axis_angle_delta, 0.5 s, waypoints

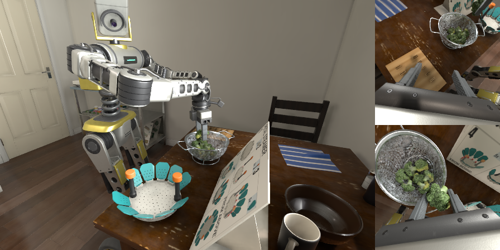R 464 -93 168, 7 2 -100, 52 -86 1, 50. L 420 277 202, 31 -57 -76, -87 -49 0, 76. Base. Camera 548 -780 484, -19 91 -37, 98 21 1

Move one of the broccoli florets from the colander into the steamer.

right position: -8.5 -19.1 0.5; rotation: -0.25 0.18 0.95 26.7; gripper: 4.4
left position: 0.0 0.0 0.0; rotation: 0.94 -0.09 0.33 0.1
base: 0.0 0.0 0.0
